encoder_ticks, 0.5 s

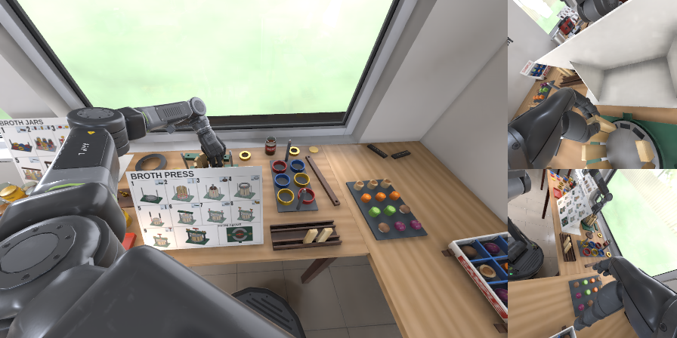R joints -47 117 44 74 146 -81 -79, 448 -399 385, 0 0 -100, 17 99 0, 96, tips 15 -12 123, 21 106 124, 4 106 125, -13 107 122, -28 104 102. L joints 79 58 -98 60 128 -88 -118, 433 408 149, 0 0 -100, 39 92 0, 7, tips 14 -36 124, 24 -57 126, 6 -58 125, -10 -43 56, -22 -42 51. Torso joints 375. Base. Head 27 48. Camera 63 36 685, 59 30 -75, 46 -89 0
1517,3385,2551,2895,3704,1125,1147,96,15,-12,123,21,106,124,4,106,125,-13,107,122,-28,104,102,2950,2703,928,2730,3507,1051,711,7,14,-36,124,24,-57,126,6,-58,125,-10,-43,56,-22,-42,51,375,0,0,2048,2357,2595

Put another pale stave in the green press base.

1516,3385,2551,2895,3704,1125,1146,96,15,-12,123,21,106,124,4,106,125,-13,107,122,-28,104,102,2939,2697,932,2714,3517,1053,722,0,17,-50,119,22,-48,123,6,-53,123,-10,-42,56,-22,-41,52,375,0,0,2048,2357,2595
